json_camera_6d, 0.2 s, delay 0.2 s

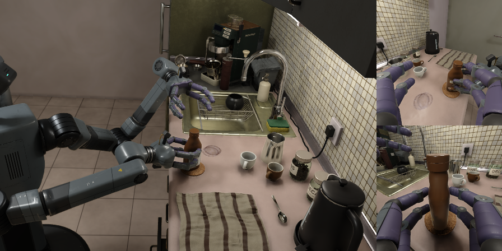R 11 100 1328, 79 0 62, 55 46 -70, 40, tips 22 -29 176, 22 29 176, -22 30 176, -22 -29 176. L 30 -71 1377, 51 67 -54, -83 24 -50, 119, tips 22 69 176, 22 -69 176, -22 -69 176, -22 69 176. Camera 853, 7 -85 -52
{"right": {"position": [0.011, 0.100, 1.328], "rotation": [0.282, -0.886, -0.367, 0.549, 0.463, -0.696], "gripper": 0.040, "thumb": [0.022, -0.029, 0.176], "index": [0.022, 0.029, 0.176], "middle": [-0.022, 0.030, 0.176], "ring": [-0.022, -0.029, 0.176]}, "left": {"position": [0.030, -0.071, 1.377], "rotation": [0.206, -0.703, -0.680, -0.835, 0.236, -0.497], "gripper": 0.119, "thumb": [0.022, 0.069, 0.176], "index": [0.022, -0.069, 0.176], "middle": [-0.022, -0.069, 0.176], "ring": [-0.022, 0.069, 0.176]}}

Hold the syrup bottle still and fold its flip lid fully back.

{"right": {"position": [0.012, 0.100, 1.328], "rotation": [0.282, -0.886, -0.367, 0.549, 0.463, -0.696], "gripper": 0.022, "thumb": [0.022, -0.006, 0.167], "index": [0.022, -0.004, 0.162], "middle": [-0.022, -0.004, 0.162], "ring": [-0.022, 0.004, 0.162]}, "left": {"position": [0.044, -0.044, 1.363], "rotation": [0.208, -0.704, -0.679, -0.830, 0.240, -0.503], "gripper": 0.120, "thumb": [0.022, 0.069, 0.175], "index": [0.022, -0.070, 0.176], "middle": [-0.022, -0.069, 0.176], "ring": [-0.022, 0.070, 0.176]}}
